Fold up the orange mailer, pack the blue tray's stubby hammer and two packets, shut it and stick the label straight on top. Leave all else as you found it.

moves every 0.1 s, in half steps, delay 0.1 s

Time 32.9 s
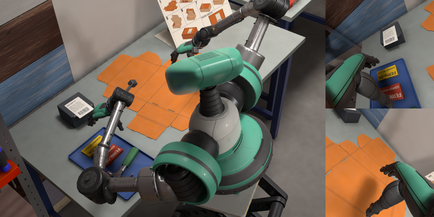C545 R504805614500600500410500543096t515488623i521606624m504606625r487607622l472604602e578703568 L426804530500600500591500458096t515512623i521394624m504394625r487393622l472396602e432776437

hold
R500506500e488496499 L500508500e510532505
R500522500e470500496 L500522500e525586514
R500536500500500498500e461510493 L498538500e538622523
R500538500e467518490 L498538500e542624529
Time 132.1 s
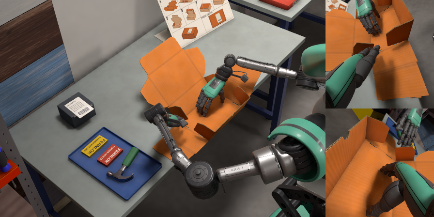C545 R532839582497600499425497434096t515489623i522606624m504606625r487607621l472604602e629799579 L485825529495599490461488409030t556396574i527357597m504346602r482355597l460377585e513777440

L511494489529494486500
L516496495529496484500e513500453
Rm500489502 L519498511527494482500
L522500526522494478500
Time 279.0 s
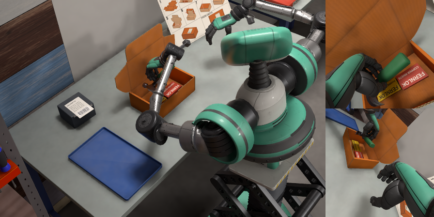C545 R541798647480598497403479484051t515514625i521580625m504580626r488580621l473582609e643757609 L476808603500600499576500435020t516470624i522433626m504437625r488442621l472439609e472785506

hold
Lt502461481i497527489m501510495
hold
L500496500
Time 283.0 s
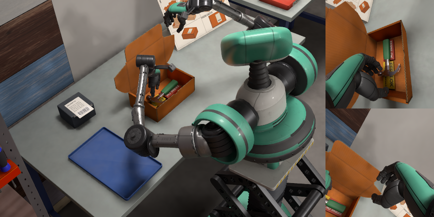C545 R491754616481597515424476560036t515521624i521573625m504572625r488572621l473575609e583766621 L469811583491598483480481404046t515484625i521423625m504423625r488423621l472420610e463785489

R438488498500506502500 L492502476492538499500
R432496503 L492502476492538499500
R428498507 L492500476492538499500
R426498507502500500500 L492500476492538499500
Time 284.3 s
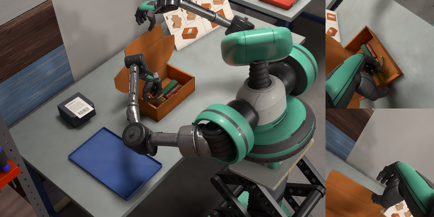C545 R463752618482597516426476563036t515521624i521573625m504572625r488572621l473575609e559758611 L465812574481596480435473429046t515484625i521423625m504423625r488423621l472420610e461781489

R500498500
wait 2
Lt502499500i500498500m500499500
Lt524487499i501488500m500491502r499497501
Lt547465489i503459491m500471503r498481501l498494499
Lt551445472i504449482m500448494r497458494l494480494
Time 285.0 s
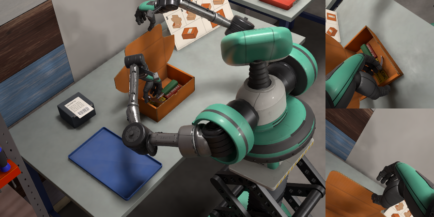C545 R463752618482597516426476563036t515521624i521573625m504572625r488572621l473575609e559758611 L465812574481596480435473429047t528478625i522415625m504418627r487421622l472420610e461781489

Lt528433457i505450473m500438479r496443481l491469486
Lt495441457m500454476r497457480l491470483
Lt483463474r498475482l494476482
Lt487485489i500495495m500492492r499489489l497488489
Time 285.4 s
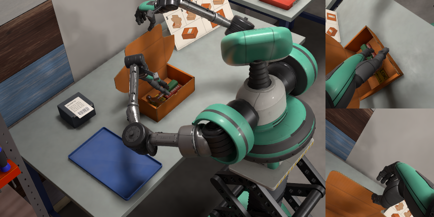C545 R463752618482597516426476563036t515521624i521573625m504572625r488572621l473575609e559758611 L465812574481596480435473429034t566405580i527360600m504352608r483363605l462387595e461781489

Lt494496498i500498498m500496496l499495494
R500506498t500504500i500496500m500495500r500496500l500495500 L500508498l499498497
R498524496t500510500i500490500 L502528494
R498540496t500507500i500493500m500495500r500495500l500495500e513518507 L503544492
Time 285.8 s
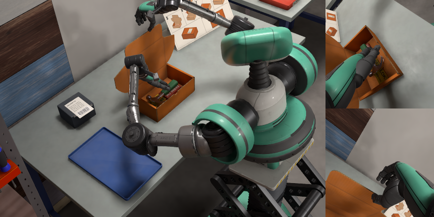C545 R463753618482597516426476563033t515523624i521571625m504570626r488571621l473573609e559759611 L465813573481596480435473429030t556396574i527357597m504346602r482355597l460378586e461782488

R498546496i500495500m500495500r500495500l500495500 L503550490
R500542496m500499500r500494500l500494500 L505542490
R500536498t501510497i500494498m500497498 L511528487
R500526498t500502500i500498500m500497500 L513514487
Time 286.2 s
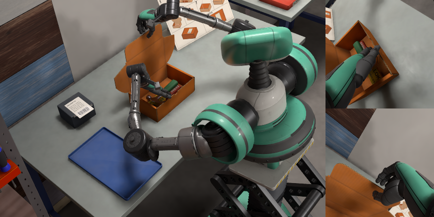C545 R463762617482597516426476563021t515529624i521564625m504565625r488564621l473566609e561763612 L466822571481596480435472429030t556396574i527357597m504346602r482355597l460377585e462786485

R502514498t501507498i500496499m500497499
Rt501513496i500493498m500495499
Rt500498500i500501500m500501500
R500498502t500502500i500499500m500499500
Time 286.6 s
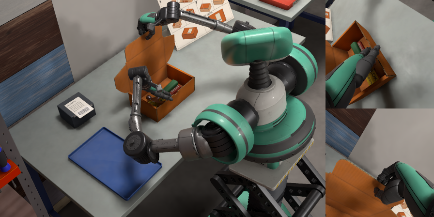C545 R463765617482597516426476563004t516540621i521557624m504561624r488563621l473565609e562765612 L468824570481596480435472429030t556396574i527357597m504346602r482355597l460377585e462787483

Rt499490503i500505502m500498501r500497500l500497500
Ri500504501r500496500l500495500
Rm500496501r500496500
Rm500496500r500495500l500495500
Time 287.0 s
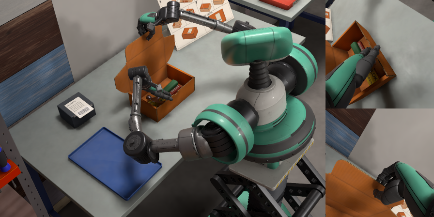C545 R463765617482597516426476563014t515532624i521562625m504559625r488560621l473561609e562765612 L468824570481596480435473429030t556396574i527357597m504346602r482355597l460377585e462787483

Rm500495500r500496500l500495500
Rm500495500r500495500l500495500
Rm500495500r500495500l500495500
Rt500505499i500498499m500499499r500499500l500499500
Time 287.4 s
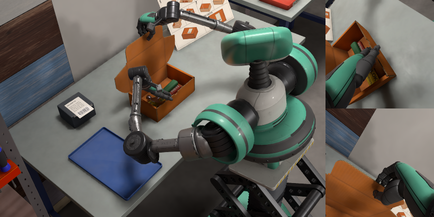C545 R463765617482597516426476563013t515531624i521563625m504554625r488554622l473556609e562765612 L468824570481596480435473429030t556396574i527357597m504346602r482355597l460377585e462787483

Rt501515496i500492498m500498498
Rt502524491i499488496m500496497r500501500
Rt503522492i499489497
Rt502518493i500493498m501493497r500497498l501498499
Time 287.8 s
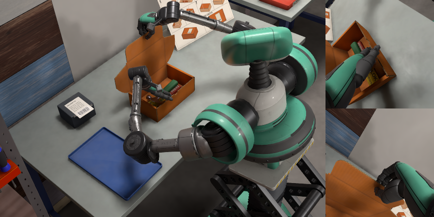C545 R463765617482597516426476563000t515540622i520555623m504553624r488554622l472556609e562765612 L468824570481596480435473429030t556396574i527357597m504346602r482355597l460377585e462787483

Rm501492496r500495498l501497499
Rt502517493i500494498m501490496
Rt502518493r500497499
Rr501497499
Rt502519492
R502500498502502504500
R508500493511502513500r500496498
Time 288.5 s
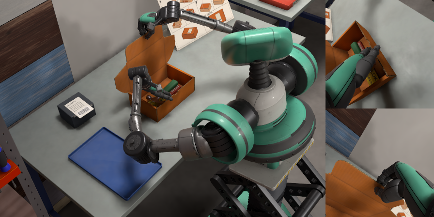C545 R463765617482597516426476563000t515540623i521553623m505552625r488553622l473555609e562765612 L468824570481596480435473429030t556396574i527357597m504346602r482355597l460377585e462787483

R515502487520502525500
R519502483524500528500
R521504482524500528500
R519504485524502530500
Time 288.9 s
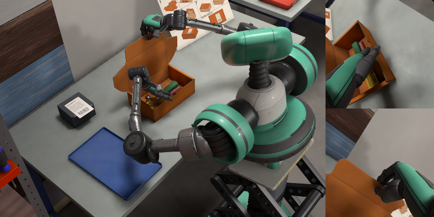C545 R465765615468591527431458559000t516540623i521554623m505552625r487552621l473555609e569770615 L468824570481596480435473429030t556396574i527357597m504346602r482355597l460377585e462787483

R519506485524502530500
R519510485524500530500
R519514485524500528500i500491496r501498499e536526505
R517516485524502528500e534526504
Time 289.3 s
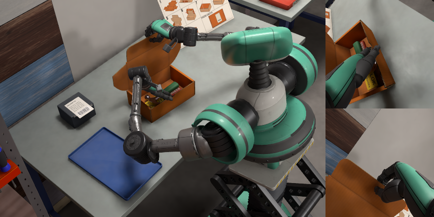C545 R468766613450576542442435549000t516540622i521555624m505552625r487552621l473556609e577777617 L468824570481596480435473429030t556396574i527357597m504346602r482355597l460377585e462787483

R517518487524502530500
R515522489522502530500t501517493m500491495r500499500l500497499
R515524491522502528500
R515532491522502526500
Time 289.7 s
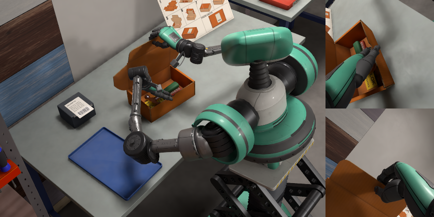C545 R471767609436555554458416535000t516541622i521556624m505552625r488553621l473557609e584783617 L468824570481596480435473429030t556396574i526357597m504346602r482355597l460377585e462787483

R515542491520502527500
R515554491518502523500t501515494i499489496m500489495r500497499e521532490
R514558493513502519500 Li502500500
R508542499507502512500
